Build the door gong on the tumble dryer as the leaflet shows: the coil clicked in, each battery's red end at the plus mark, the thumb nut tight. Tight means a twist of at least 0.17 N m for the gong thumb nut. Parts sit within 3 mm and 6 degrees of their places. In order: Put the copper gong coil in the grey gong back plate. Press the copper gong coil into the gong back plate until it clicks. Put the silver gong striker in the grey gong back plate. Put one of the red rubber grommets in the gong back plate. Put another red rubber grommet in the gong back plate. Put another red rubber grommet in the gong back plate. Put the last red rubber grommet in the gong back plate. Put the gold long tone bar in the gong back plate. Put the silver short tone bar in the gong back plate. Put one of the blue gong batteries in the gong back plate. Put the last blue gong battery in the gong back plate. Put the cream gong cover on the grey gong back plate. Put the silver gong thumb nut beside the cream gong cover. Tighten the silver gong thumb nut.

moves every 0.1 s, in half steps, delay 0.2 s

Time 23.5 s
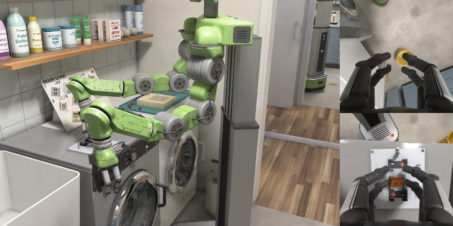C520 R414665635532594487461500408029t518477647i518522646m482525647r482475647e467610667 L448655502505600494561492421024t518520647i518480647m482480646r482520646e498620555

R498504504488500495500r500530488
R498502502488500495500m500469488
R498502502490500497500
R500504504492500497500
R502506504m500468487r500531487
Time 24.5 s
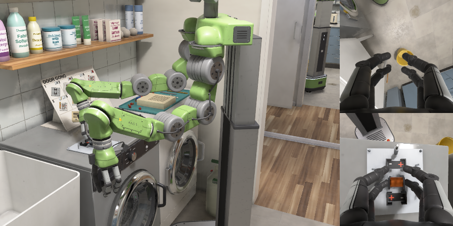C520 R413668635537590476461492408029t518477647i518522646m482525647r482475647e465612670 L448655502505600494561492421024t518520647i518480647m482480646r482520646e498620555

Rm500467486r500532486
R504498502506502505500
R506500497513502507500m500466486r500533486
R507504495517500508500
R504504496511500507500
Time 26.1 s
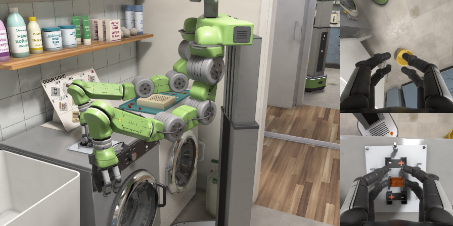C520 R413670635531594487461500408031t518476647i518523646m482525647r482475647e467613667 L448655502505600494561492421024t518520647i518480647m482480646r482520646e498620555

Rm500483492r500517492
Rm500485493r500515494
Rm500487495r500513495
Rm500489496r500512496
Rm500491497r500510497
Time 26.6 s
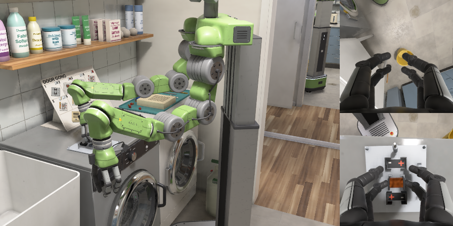C520 R413670635531594487461500408055t518465647i518536647m482525644r482474644e467613667 L448655502505600494561492421024t518520647i518480647m482480646r482520646e498620555

Rm500493498r500508498
Rm500495499r500506499
Rm500497500r500504500
Rm500499500r500503500
Rm500500501r500501501
Rm500502501r500499501
Rm500503501r500498501
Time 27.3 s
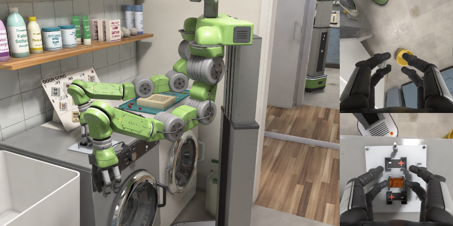C520 R413670635531594487461500408055t518465647i518536647m482526645r482473645e467613667 L448655502505600494561492421024t518520647i518480647m482480646r482520646e498620555

R504498502m500505501r500497501
Rm500507501r500495501
Rm500506501r500494501
Rm500505500r500494500
hold
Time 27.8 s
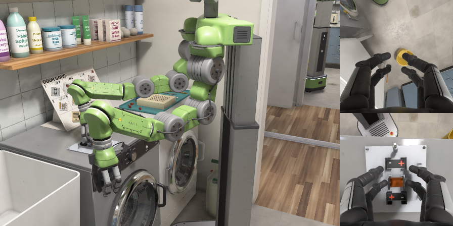C520 R413670635531594487461500408055t518465647i518536647m482531646r482470646e467613667 L448655502505600494561492421024t518520647i518480647m482480646r482520646e498620555

hold
hold
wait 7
R502494502502500504500
R504488500503500508500
R506484501506500515500
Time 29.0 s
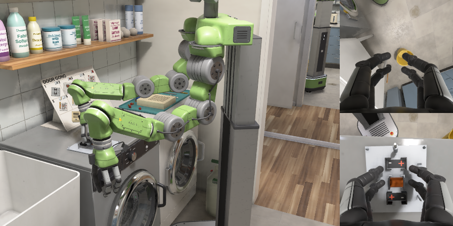C520 R413670635531594487461500408055t518464647i518536647m482536646r482464646e467613667 L448655502505600494561492421024t518520647i518480647m482480646r482520646e498620555

R506486499510500523500
R506490499511500527500
R506492499510500523500
R504494500506500515500e523506496
R502496502503500506500
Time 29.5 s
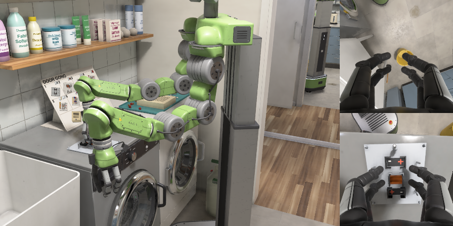C520 R413667634517598492460500408055t518464647i518536647m482536646r482464646e475617666 L448655502505600494561492421024t518520647i518480647m482480646r482520646e498620555

hold
hold
hold
hold
Rt500503500i500497500m500497500r500503500
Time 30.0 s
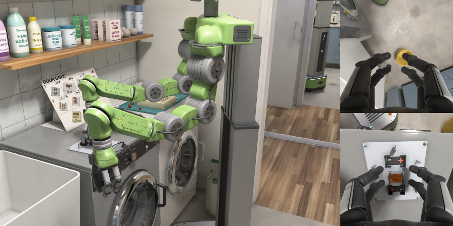C520 R413666634508600496460500408055t518464647i518536647m482536646r482464646e478618666 L448655502505600494561492421024t518520647i518480647m482480646r482520646e498620555

Rt500509500i500492500m500492500r500508500
Rt500512500i500488500m500488500r500512500
Rt500511500i500488500m500488500r500512500
Rt500505500i500495500m500495500r500505500
Rt500503500i500495500m500496500r500505500
Rt500504499i500495499m500496499r500505499
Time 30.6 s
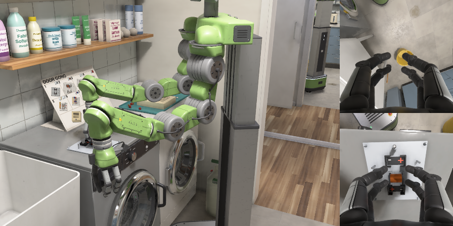C520 R413666634508600496460500408038t518474647i518528647m482528646r482472647e478618666 L448655502505600494561492421024t518520647i518480647m482480646r482520646e498620555

Rt500511496i500485495m500486495r500515495
Rt500502500i500498500m500499500r500502500
Rt500497501i500503501m500502501r500497501
Rm500505503
hold
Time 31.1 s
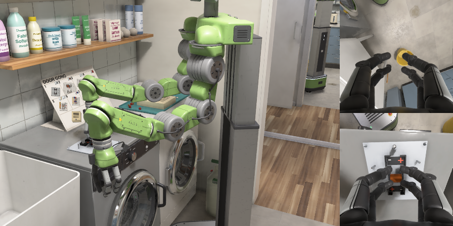C520 R413666634508600496460500408013t518485644i518514644m482516644r482486644e478618666 L448655502505600494561492421024t518520647i518480647m482480646r482520646e498620555

hold
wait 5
R502500502
R502506502
R502510504
R504514504
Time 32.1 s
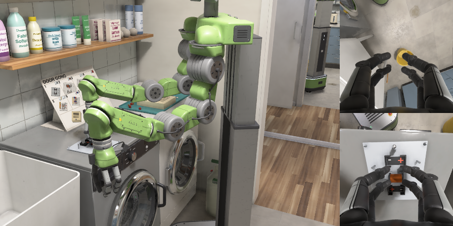C520 R413667634508600496460500408026t518479646i518521646m482521647r482479646e478618666 L448655502505600494561492421024t518520647i518480647m482480646r482520646e498620555

R504518504r500500501
R502524504
R502528504
Rr500499503
hold
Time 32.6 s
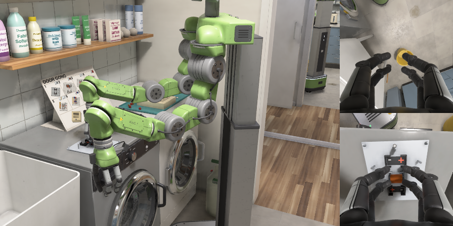C520 R413668635507600497460500408026t518479646i518521646m482521646r482480645e478619666 L449654503505600494561492421024t518520647i518480647m482480646r482520646e498620555

Rr500499504
R501526506
R503518506r500498504
R501510506r500498504
R502502504r500497504
R502496504r500496504
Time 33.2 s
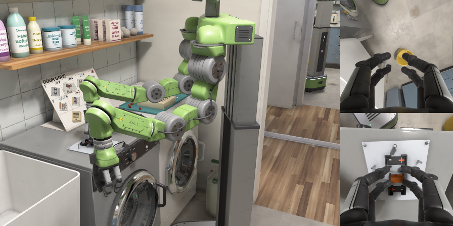C520 R413667635506600497460500408026t518479646i518521646m482522647r482481645e478620666 L449655502505600494561492421024t518520647i518480647m482480646r482520646e498620555

hold
R504500504r500496502
Rr500496501
Rr500495501
R504502502t500498500i500502500m500502500r500493500
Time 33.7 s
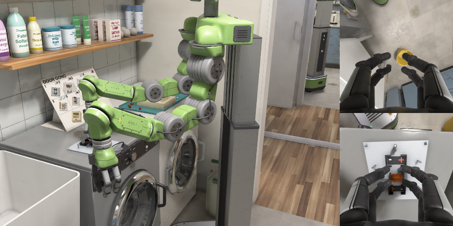C520 R413667635508600497460500408026t518479646i518521646m482521647r482481648e478619666 L448655502505600494561492421024t518520647i518480646m482480646r482520646e498620555

Rt500492500i500508500m500508500r500486500
Rt500489500i500511500m500511500r500480499
Rr500491498
Rr500498498
Rt500499500r500503499
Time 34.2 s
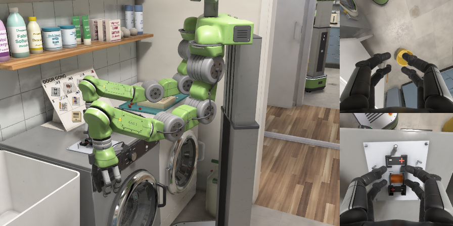C520 R413667635508600497460500408042t518470647i518529646m482529647r482466648e478619667 L448655502505600494561492421024t518520647i518480647m482480646r482520646e498620555

hold
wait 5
R502500502
R502506502
R502512502
R502516502
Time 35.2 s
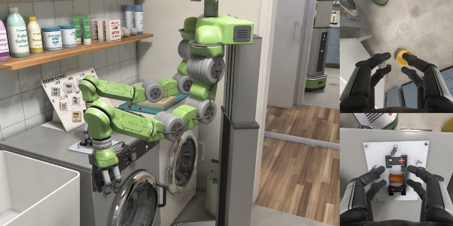C520 R413667635508600496460500408048t518468647i518532646m482532647r482467646e478619667 L448655502505600494561492421024t518520647i518480647m482480646r482520646e498620555

R502514502
R502508502
hold
hold
hold
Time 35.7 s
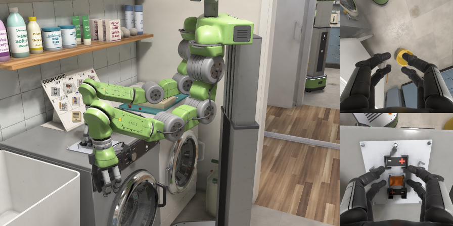C520 R413671635508600496460500408048t518468647i518532646m482532647r482467646e478621667 L448655502505600494561492421024t518520647i518480647m482480646r482520646e498620555

Rt500505500i500495500m500495500r500505500
hold
Rt500505500m500495500r500505500
Rt500505500i500495500m500494500r500505500
Rt500504500i500495500m500499500r500505500
Rt500503499i500496499m500494498r500505499
Rt500512496i500483494m500480493r500519494
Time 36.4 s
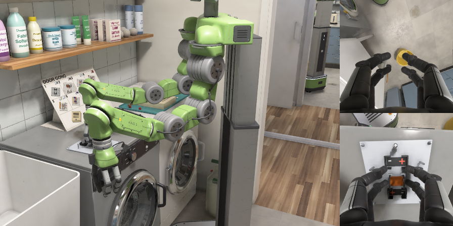C520 R413671635508600496460500408037t518474647i518527646m482528647r482473646e478621667 L448655502505600494561492421024t518520647i518480647m482480646r482520646e498620555

Rt500520492i500471488m500467486r500531487
Rt500519492i500473488m500465485r500533486
Rt500490504i500512505m500497501r500502501
hold
Rt500487505m500496500
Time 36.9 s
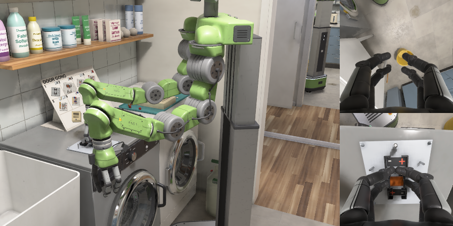C520 R413671635508600496460500408000t518492641i518503638m482525646r482476646e478621667 L448655502505600494561492421024t518520647i518480647m482480646r482520646e498620555

Rr500504499
Rm500494499r500505499
Rm500493499
Rm500492498r500506499
R504496502
R504490502m500491498r500507498
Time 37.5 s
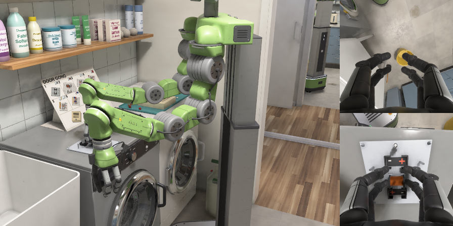C520 R413670635508600496460500408029t518477647i518523646m482527648r482474647e478621667 L448655502505600494561492421024t518520647i518480647m482480646r482520646e498620555

R502490502
Rm500490497r500508498
R502492502500500502500r500509498
Rm500489497r500510497
hold
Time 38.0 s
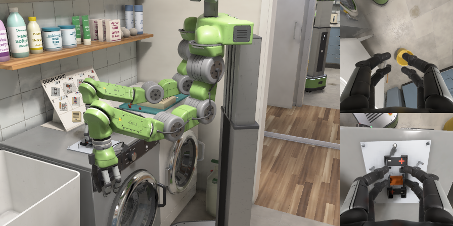C520 R413670635508600496460500408029t518477647i518523646m482526647r482474648e478620667 L448655502505600494561492421024t518520647i518480647m482480646r482520646e498620555

Rm500489497r500511497
Rm500488497r500512497
Rm500488496
Rr500513496
Rm500487496
Rr500514496
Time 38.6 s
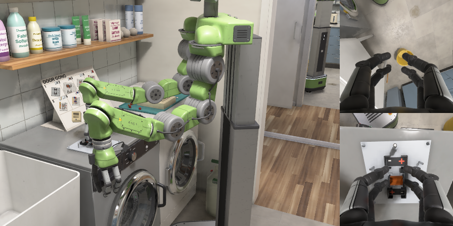C520 R413669635508600496460500408029t518477647i518523646m482525647r482474647e479620667 L448655502505600494561492421024t518520647i518480646m482480646r482520646e498620555

R502500502m500486496
R502506502r500515495
R502506502
Rm500485495r500516495
Rr500516495
Rr500517495
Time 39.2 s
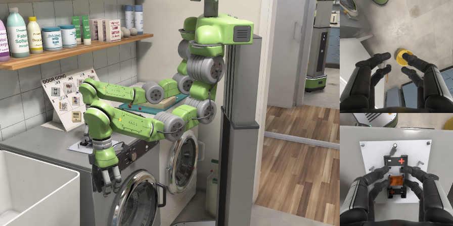C520 R413670635508600496460500408029t518477647i518523646m482525647r482474647e479621667 L448655502505600494561492421024t518520647i518480647m482480646r482520646e498620555

Rm500484495
Rt500494500i500506500m500490496r500511496
Rt500488500i500512500m500497497r500504497
Rt500488500i500512500m500500497r500501497
Rm500502498r500499498
Ri500504500m500503499r500498499
Rm500504500r500496500
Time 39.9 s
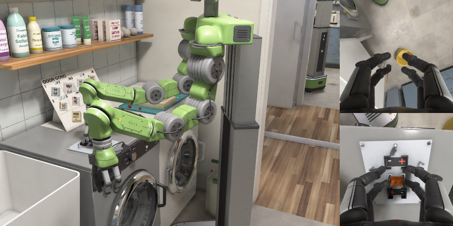C520 R413671635508600497460500408049t518467647i518532647m482527645r482474645e479621667 L448655502505600494561492421024t518520647i518480647m482480646r482520646e498620555

Rm500506501r500495500
Rm500506502r500493502
Rm500505502r500494502
hold
hold
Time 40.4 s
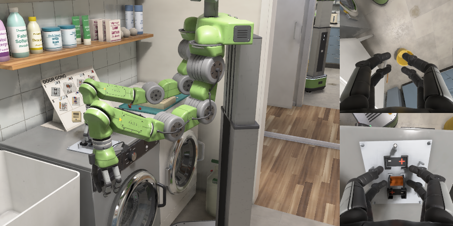C520 R413670635508600496460500408055t518464647i518535647m482533645r482468645e479621667 L448655502505600494561492421024t518520647i518480647m482480646r482520646e498620555

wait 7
R502490502
R502478502
R502468502
R502466502
R502474502
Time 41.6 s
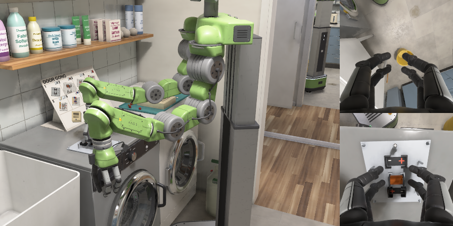C520 R413668635507600496460500408055t518464647i518535647m482535647r482465646e479620667 L448655502505600494561492421024t518520647i518480647m482480646r482520646e498620555

hold
hold
hold
hold
hold
Rt500498501i500503501m500502501r500498501
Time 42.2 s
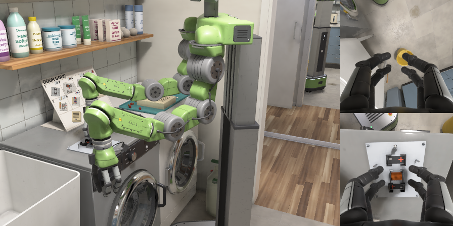C520 R413664635508600496460500408055t518464647i518535647m482535647r482465646e478617666 L448655502505600494561492421024t518520647i518480647m482480646r482520646e498620555

Rt500488503i500512503m500512503r500488503
Rt500478503i500525503m500525503r500475503
Rt500467500i500532500m500532500r500468500
Rt500476498i500527497m500527497r500473497
Rt500483497
Rt500493498
hold
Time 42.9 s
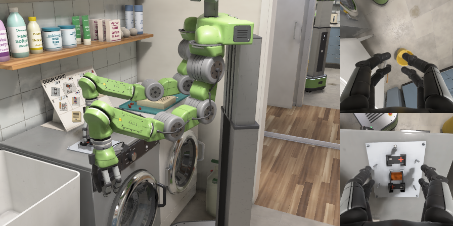C520 R413664635508600496460500408111t518436650i518563650m482563649r482437649e478617666 L448655502505600494561492421024t518520647i518480647m482480646r482520646e498620555

Rt500500499
R505496509500498500500t500507500i500495500m500495500r500505500
R510494523500494500500t500512500i500489500m500489500r500511500
R519490548500486500500t500512500i500489500m500489500r500511500
R526486575500476500500t500509499i500489499m500489499r500511499
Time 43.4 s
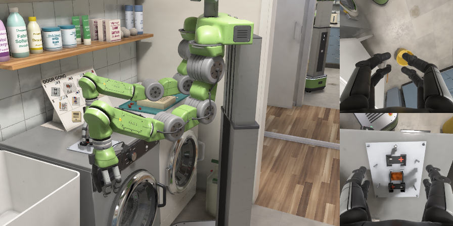C520 R413663636508600497461500408126t518427647i518572647m482572647r482428647e478617667 L448655502505600494561492421024t518520647i518480646m482480646r482520646e498620555

R532484594500472500500t500506500i500489500m500489500r500511500
R535484604500470500500t500505500i500489500m500489500r500511500
R539484609502468500500t500505500i500488500m500488500r500512500
R537486609502466500500t500506500i500489498m500489498r500511498
R535486608502464500500t500507500i500489494m500489494r500512494e538488536
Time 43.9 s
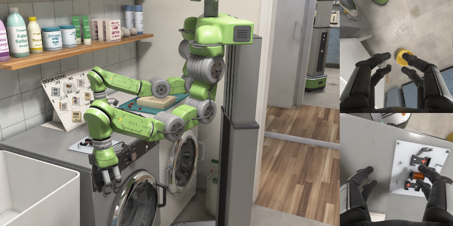C520 R420660655507600497481499402096t518442647i518554647m482554647r482446647e488616676 L448655503505600494561492421024t518520647i518480646m482480646r482520646e498620555

R532488610502464500500t500508500i500488488m500488488r500512488e531498533
R530490612502462498500t500509498i500487486m500488486r500512486e525502531
R526492613502460498500t500509495i500489490m500489490r500511490e519502528
R522494615502458500500t500509491i500490495m500490495r500510495e513500528
R520498615502458500500t500510488i500491498m500490498r500510498e509500527
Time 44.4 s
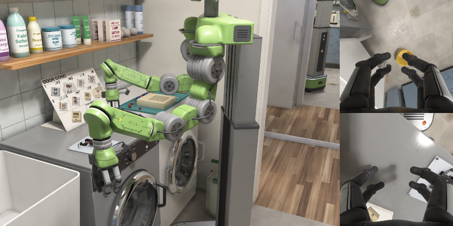C520 R428657681506600499510499401069t518452647i518537638m482537638r482464638e499615686 L448655502505600494561492421024t518520647i518480647m482480646r482520646e498620555

R520498615502456500500t500511488i500489499m500489499r500511499e505500527
R522500615502454500500t500510493i500494500m500494500r500506500e503506528
R526500613502452502500t500507497i500495500m500495500r500505500
R532500612500452502500t500506499i500496500m500496500r500504500
R541498609500454500500t500505500
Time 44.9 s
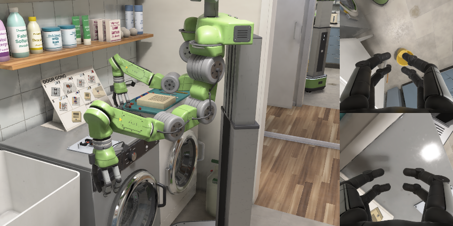C520 R433656714505600502551499414034t518470631i518520631m482520631r482480631e502615694 L448655503505600494561492421024t518520647i518480646m482480646r482520646e498620555

R547500606502454500500t500507500
R553500602502454502500t500506500
R558500599502454502500t500506500
R564500595500456500500t500501499i500498499m500498499r500502499
R569500590500458500500t500504497i500492496m500492496r500508496
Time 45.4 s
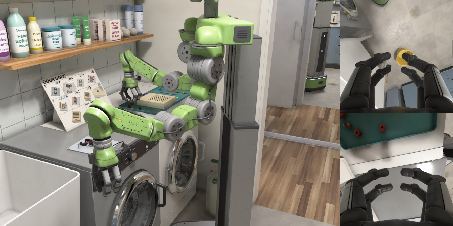C520 R444656742502600503583500444021t518480631i518516631m482516631r482484631e505615701 L448655503505600494561492421024t518520647i518480647m482480646r482520646e498620555

R575498589502462500500t500501499i500498499m500498499r500502499
R577498585502464500500t500502501i500502501m500502501r500498501
R580500581500466500500
R582500579500466498500
R582500579500466498500
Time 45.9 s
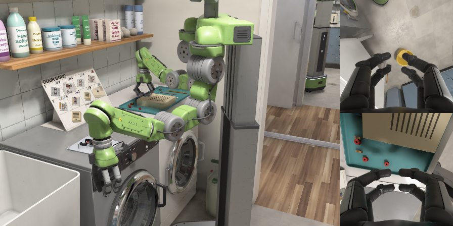C520 R463656767500600502598500478013t518484629i518513629m482513629r482487629e510614708 L448655503505600494561492421024t518520647i518480647m482480646r482520646e498620555

R580502581500466500500
R577504585500466500500
R573506588502464500500
R567508592502464500500
R562510593502462500500
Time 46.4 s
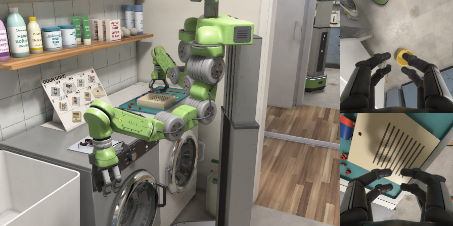C520 R482657786500600501600500507016t518484631i518516630m482516630r482485630e514611719 L448655503505600494561492421024t518520647i518480647m482480646r482520646e498620555

R556512593502462498500
R552516592502464498500
R545514587502466500500
R538512577502470500500
R531510566502474500500
